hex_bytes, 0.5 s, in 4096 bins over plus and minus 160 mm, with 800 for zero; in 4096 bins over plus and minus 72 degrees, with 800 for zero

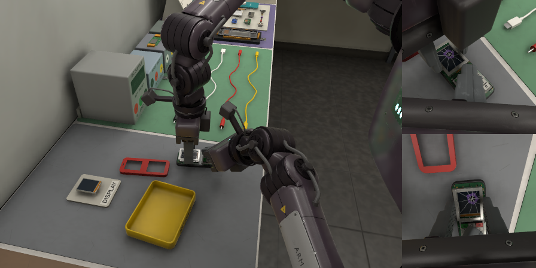R -19 516 545, 0 100 0, 7 0 100, 37. L 24 513 542, -51 63 59, 75 0 66, 0. Base. Camera 544, 1 65 76, 100 -1 0

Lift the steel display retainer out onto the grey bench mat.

7FD8017E8800800800FF2801804803800800800FF4800800800
